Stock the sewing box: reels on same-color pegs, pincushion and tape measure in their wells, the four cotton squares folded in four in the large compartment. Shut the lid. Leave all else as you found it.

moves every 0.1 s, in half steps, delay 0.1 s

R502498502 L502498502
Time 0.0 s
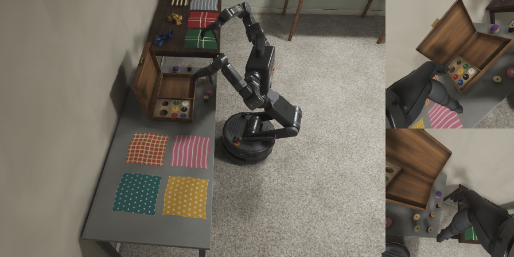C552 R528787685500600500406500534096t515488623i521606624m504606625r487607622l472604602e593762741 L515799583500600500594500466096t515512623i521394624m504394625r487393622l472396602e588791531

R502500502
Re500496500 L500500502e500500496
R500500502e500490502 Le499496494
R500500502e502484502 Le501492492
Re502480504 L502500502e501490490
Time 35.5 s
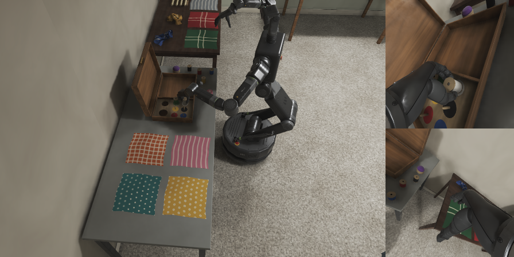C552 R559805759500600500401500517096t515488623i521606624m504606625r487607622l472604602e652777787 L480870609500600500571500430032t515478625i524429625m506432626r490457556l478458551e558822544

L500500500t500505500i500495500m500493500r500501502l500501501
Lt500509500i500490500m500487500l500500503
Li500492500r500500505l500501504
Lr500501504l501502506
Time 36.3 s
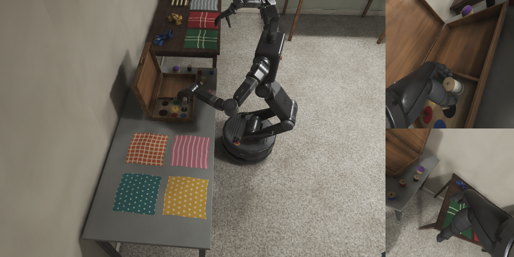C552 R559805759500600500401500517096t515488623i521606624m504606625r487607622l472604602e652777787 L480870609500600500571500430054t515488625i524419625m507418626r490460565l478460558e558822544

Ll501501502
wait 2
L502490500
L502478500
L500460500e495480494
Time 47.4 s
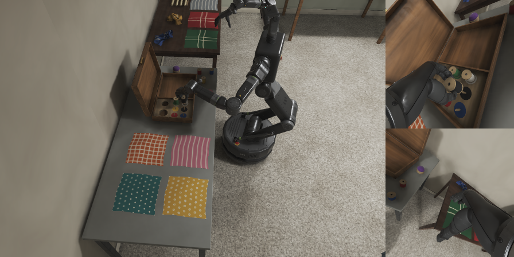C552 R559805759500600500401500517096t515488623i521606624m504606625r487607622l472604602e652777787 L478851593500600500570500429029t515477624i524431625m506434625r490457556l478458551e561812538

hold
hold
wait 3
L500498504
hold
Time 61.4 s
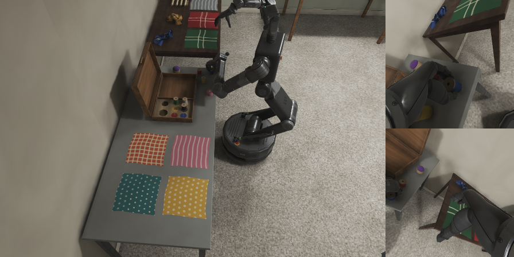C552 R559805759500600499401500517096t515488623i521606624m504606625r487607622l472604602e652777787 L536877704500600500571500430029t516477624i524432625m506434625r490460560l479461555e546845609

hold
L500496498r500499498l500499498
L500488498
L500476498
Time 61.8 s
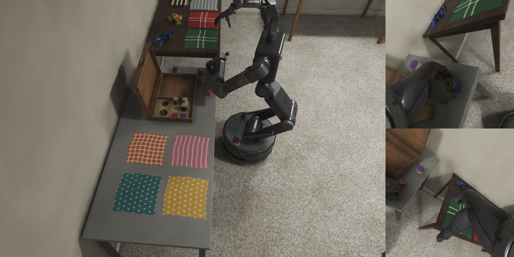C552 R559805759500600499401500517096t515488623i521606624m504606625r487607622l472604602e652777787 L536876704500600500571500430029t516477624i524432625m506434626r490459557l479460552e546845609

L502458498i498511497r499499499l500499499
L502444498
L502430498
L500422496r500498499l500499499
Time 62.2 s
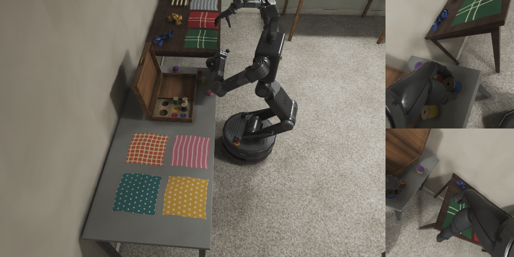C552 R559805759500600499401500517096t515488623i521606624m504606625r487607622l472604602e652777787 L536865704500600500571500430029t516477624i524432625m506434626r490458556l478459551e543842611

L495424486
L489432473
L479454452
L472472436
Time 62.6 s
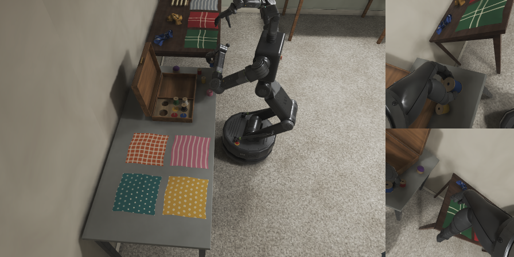C552 R559805760500600499401500517096t515488623i521606624m504606625r487607622l472604602e652777787 L534852699500600500571500430029t516477624i524432625m506434626r490457556l478458551e540837610

L467488427e491490431
L469496427e495490426
L469500427
L469500427
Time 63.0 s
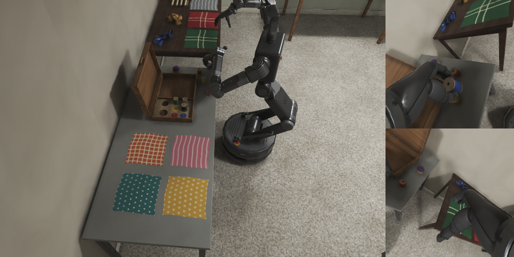C552 R559805759500600499401500517096t515488623i521606624m504606625r487607622l472604602e652777787 L527851684500600500571500430029t516477624i524432625m506434626r490457556l478458551e539835594

L469498427
L467498425
L467498427t500477493
L467498427
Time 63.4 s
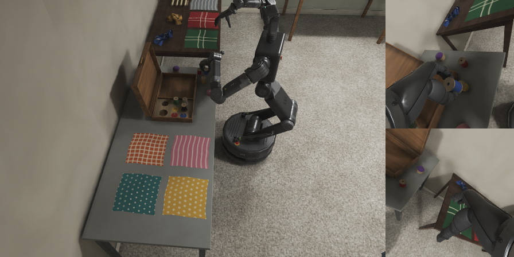C552 R559805759500600499401500517096t515488623i521606624m504606625r487607622l472604602e652777787 L520851669500600500571500430029t516477624i524432625m506434626r490457556l478458551e541833579

L469498427
L469500427
L467498425
L467498427
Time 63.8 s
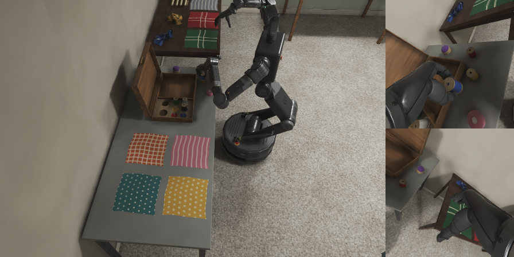C552 R559805759500600499401500517096t515488623i521606624m504606625r487607622l472604602e652777787 L513851655500600500571500430029t515477624i524432625m506433626r490457556l478458551e546830565

L467498427
L469500427
L467498427
L467498429
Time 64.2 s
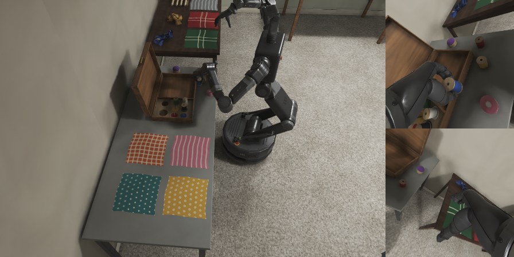C552 R559805759500600499401500517096t515488623i521606624m504606625r487607622l472604602e652777787 L506851640500600500571500430029t515477624i524432625m506433626r490457556l478458551e551825553

L467498427
L469500427
L467498427
L467500427
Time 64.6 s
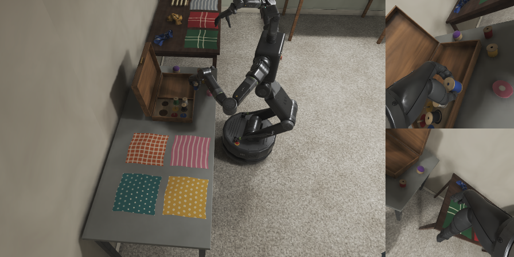C552 R559805759500600500401500517096t515488623i521606624m504606625r487607622l472604602e652777787 L499851625500600500571500430029t515477624i524432625m506433626r490457556l478458551e557819543

L467498427
L469498429
L469498429
L469500429
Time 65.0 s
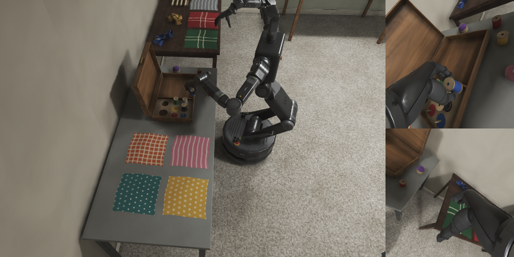C552 R559805759500600500401500517096t515488623i521606624m504606625r487607622l472604602e652777787 L493851610500600500571500430029t515477624i524432625m506433626r490457556l478458551e562813537

L467498429e516472480
L467498429
L469498429
L467498429
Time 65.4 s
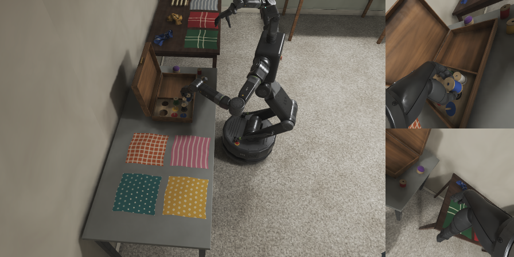C552 R559805759500600500401500517096t515488623i521606624m504606625r487607622l472604602e652777787 L485851594500600500571500430029t515477624i524432625m506433626r490457556l478458551e565808534

L467498429
L469500433498500500500
L474498440
L477498452
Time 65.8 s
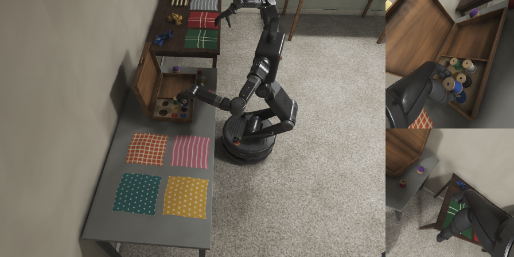C552 R559805759500600500401500517096t515488623i521606624m504606625r487607622l472604602e652777787 L479851581500600500571500430029t515477624i524432625m506433626r490457556l478458551e566808533

L485498467
L492498481
hold
hold
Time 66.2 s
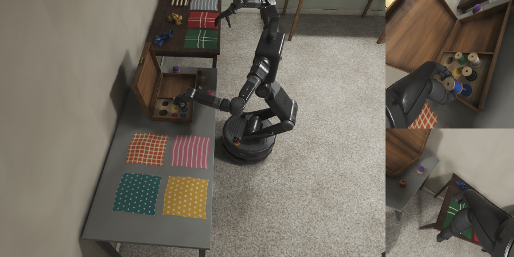C552 R559805759500600500401500517096t515488623i521606624m504606625r487607622l472604602e652777787 L477851576500600500571500430029t515477624i524432625m506433626r490457556l478458551e565808534

L500498502
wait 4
L500498504
hold
hold
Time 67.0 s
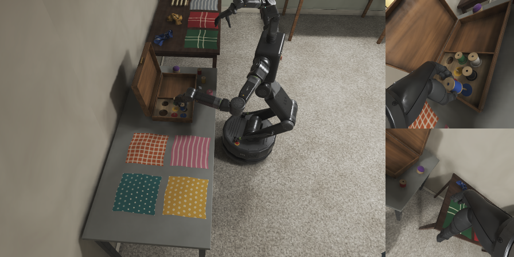C552 R559805759500600500401500517096t515488623i521606624m504606625r487607622l472604602e652777787 L477851577500600500571500430029t515477624i524432625m506433626r490457556l478458551e565808534

hold
hold
L502504502
L502508502
L502510502
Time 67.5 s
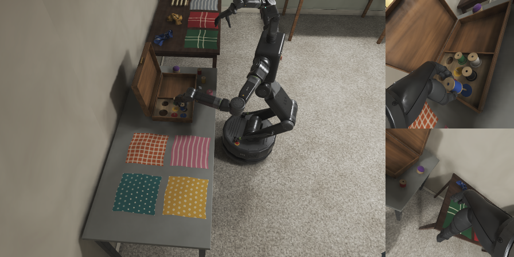C552 R559805759500600500401500517096t515488623i521606624m504606625r487607622l472604602e652777787 L477852577500600500571499430029t515477624i524432625m506433626r490457556l478458551e565809534

L500510502
L500510502
L500510502
L500510502
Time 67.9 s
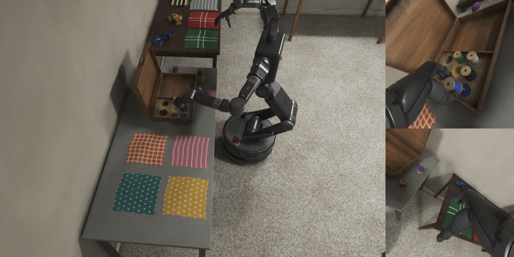C552 R559805759500600500401500517096t515488623i521606624m504606625r487607622l472604602e652777787 L477855577500600500571500430029t515477624i524432625m506433626r490457556l478458551e565809534

L502512502
L502510502
L500510502
L500510500
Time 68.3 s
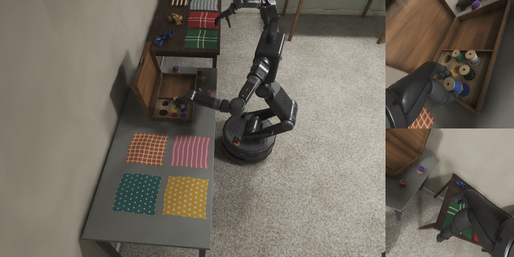C552 R559805759500600500401500517096t515488623i521606624m504606625r487607622l472604602e652777787 L477858577500600500571500430029t515477624i524432625m506433626r490457556l478458551e565810534

L500510500
L500510500
L500510502
L500508502
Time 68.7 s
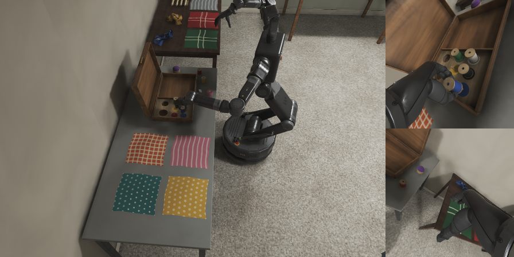C552 R559805759500600500401500517096t515488623i521606624m504606625r487607622l472604602e652777787 L477860577500600500571499430029t515477624i524432625m506433626r490457556l478458551e565811535

L500508502
L500508500
L502508500
L502508500
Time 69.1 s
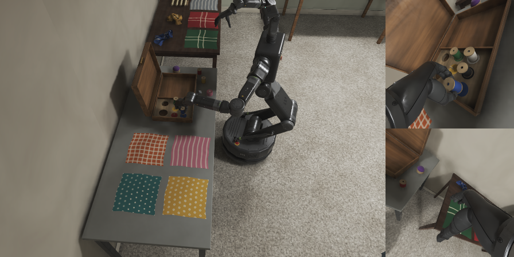C552 R559805759500600500401500517096t515488623i521606624m504606625r487607622l472604602e652777787 L477862577500600500571500430029t515477624i524432625m506433626r490457556l478458551e565812535

L502508502t502478494
L500510502
L500510500
L500510500
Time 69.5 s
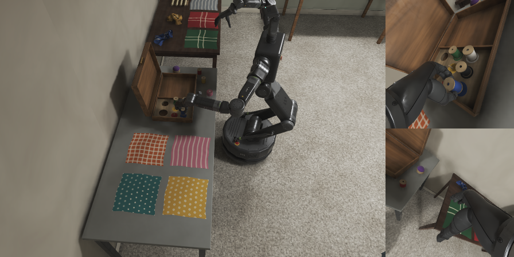C552 R559805759500600500401500517096t515488623i521606624m504606625r487607622l472604602e652777787 L477864577500600500571499430029t515477624i524432625m506434626r490457556l478458551e565812535

L500508500
L500508502
L500508502
L502510502
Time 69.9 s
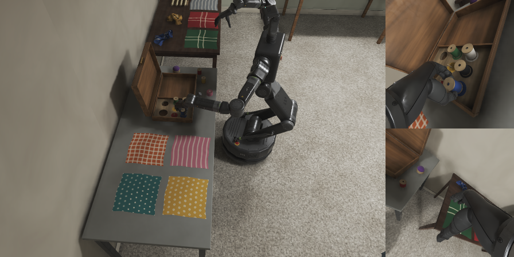C552 R559805759500600500401500517096t515488623i521606624m504606625r487607622l472604602e652777787 L477866577500600500571500430029t516477624i524432625m506434626r490457556l478458551e565813535

L502510500
L502508500
L500508500
L500508502
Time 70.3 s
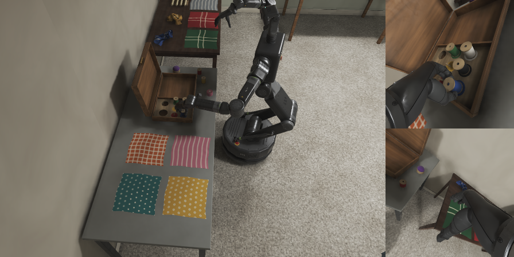C552 R559805759500600500401500517096t515488623i521606624m504606625r487607622l472604602e652777787 L477868577500600500571500430029t516477624i524432625m506434626r490457556l478458551e565814535

L500510502
L500508500
hold
L500498500
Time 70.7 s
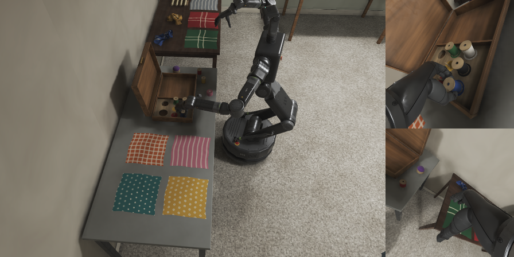C552 R559805759500600500401500517096t515488623i521606624m504606625r487607622l472604602e652777787 L477870577500600500571500430029t516477624i524432625m506434626r490457556l478458551e565815536

hold
hold
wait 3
Lt500485496i499507498m499508497
Lt500496500i500502500m500502500
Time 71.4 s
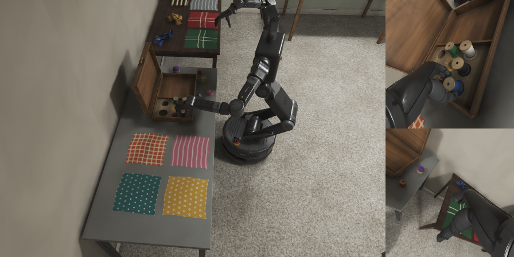C552 R559805759500600500401500517096t515488623i521606624m504606625r487607622l472604602e652777787 L477870577500600500571500430030t516477624i524432625m506434626r490457556l478458551e565815536

Lt500501500i500499500m500499500
Lt500501500i500498500m501498500
Lt500501500i500498500m500498500
Lt500502500i500497500m500497500
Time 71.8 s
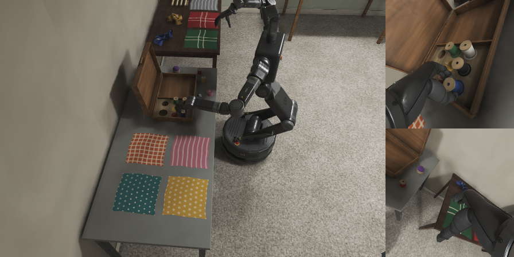C552 R559805759500600500401500517096t515488623i521606624m504606625r487607622l472604602e652777787 L477870577500600500571500430034t516480624i524430625m506432626r490457556l478458551e565815536

Lt500506500i500494500m500491500r500501502l500501501
Lt500509500i500490500m500487500r500504504l501503503
Lt500506500r500501505l500501504
Li500495500m500495499r500501503l501501503
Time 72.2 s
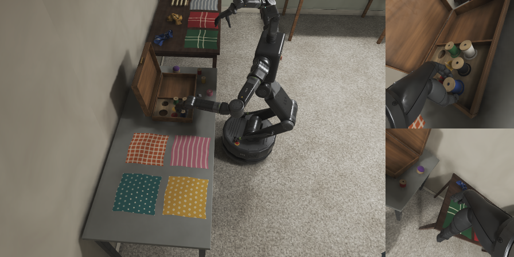C552 R559805759500600500401500517096t515488623i521606624m504606625r487607622l472604602e652777787 L477870577500600500571499430053t515487625i524420625m506419626r490459560l478460554e565815536

Lr500499504l501501506
hold
Lr500499503
Lr500500502
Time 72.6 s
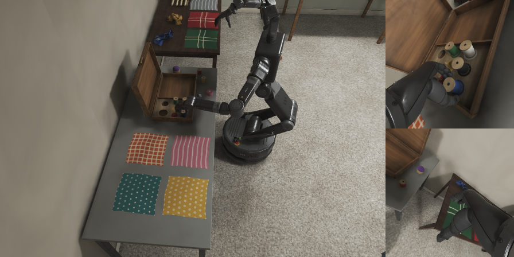C552 R559805759500600500401500517096t515488623i521606624m504606625r487607622l472604602e652777787 L477870577500600500571500430054t515488625i524419625m506418625r490458564l479461559e565815536

hold
Lr500501501
Lr500501501
hold
L502492500
L502484500
L500466502
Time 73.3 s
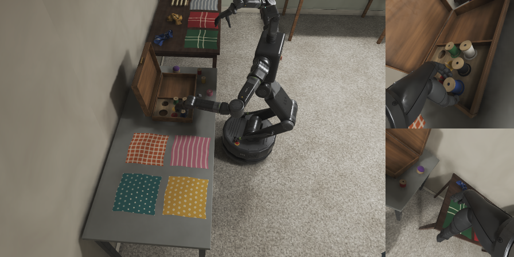C552 R559805759500600500401500517096t515488623i521606624m504606625r487607622l472604602e652777787 L477868577500600500571499430054t515488625i524419625m506418625r490460566l479461559e565814535

L500450502
L503436506
L505430514
L513442535
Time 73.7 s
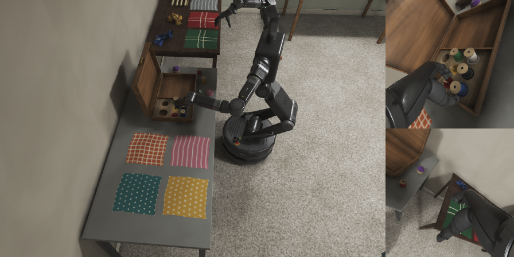C552 R559805759500600500401500517096t515488623i521606624m504606625r487607622l472604602e652777787 L477857578500600499571500430054t515488625i524419625m506418625r490460566l479461559e565810534

L523464556
L529486572
L531496575
L531500577
